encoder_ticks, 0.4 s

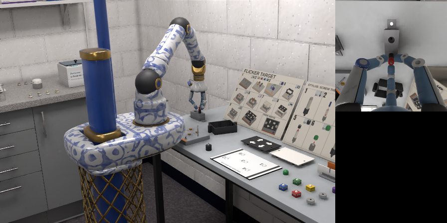R joints -25 48 9 87 -9 46 67, 508 275 76, -1 0 -100, 87 -49 -1, 19, tips 0 -17 147, 15 9 147, -15 9 146. Torso joints 571. Base. Camera -712 -1475 712, 48 83 -29, 86 -52 -5
1758,2596,2150,3041,1944,2570,2812,19,0,-17,147,15,9,147,-15,9,146,571,0,0,2048

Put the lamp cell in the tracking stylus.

1758,2599,2149,3042,1944,2566,2813,0,0,-11,147,9,6,147,-10,6,146,571,0,0,2048
